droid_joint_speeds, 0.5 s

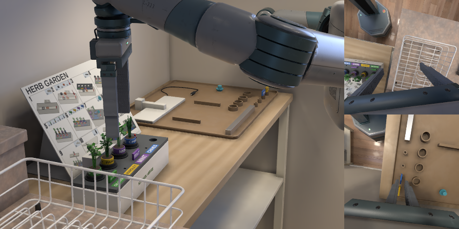R joints 110 117 -106 98 -98 92 -88, 230 -769 80, 0 0 -100, 94 -35 0, 20. L joints 113 52 -95 86 103 -104 35, 624 398 332, 0 0 -100, 0 100 0, 128. Torso joints 720. Base. Camera 440 1409 697, 7 -94 -33, -100 -7 -2

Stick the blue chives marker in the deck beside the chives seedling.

[0.00, 0.00, 0.00, 0.01, 0.00, 0.00, 0.01, 0.84, 0.00, 0.00, 0.00, 0.00, 0.00, 0.00, 0.00, 0.00, 0.000, 0.000, 0.000, 0.000]
